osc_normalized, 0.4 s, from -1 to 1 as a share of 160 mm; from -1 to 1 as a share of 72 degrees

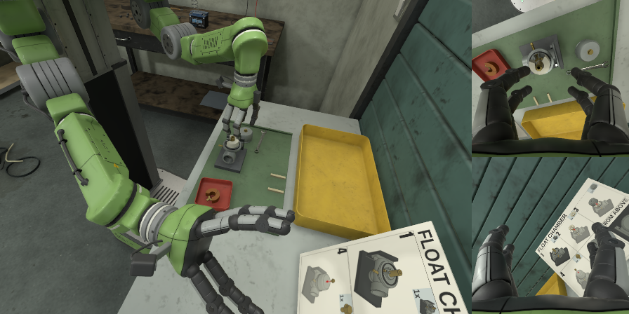R 671 -358 292, 99 -1 11, 9 -59 -80, 126, tips 18 -74 147, 18 74 147, -18 74 147, -18 -74 147. L 458 56 152, 1 0 -100, 12 99 0, 64, tips 18 40 147, 18 -40 147, -18 -40 146, -18 40 147. Base. Camera 657 -460 591, -26 64 -72, 90 43 7

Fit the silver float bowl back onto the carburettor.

[0.000, 0.003, 0.001, 0.000, 0.000, 0.000, -1.00, 0.000, 0.000, 0.000, 0.000, 0.000, 0.000, 0.000, 0.000, 0.000, 0.000, 0.000, 0.000, -0.095, 0.501, -0.056, -0.001, 0.009, -0.442, -0.02, 0.000, 0.000, 0.000, 0.000, 0.000, 0.000, 0.000, 0.000, 0.000, 0.000, 0.000, 0.000, 0.000, 0.000, 0.000]
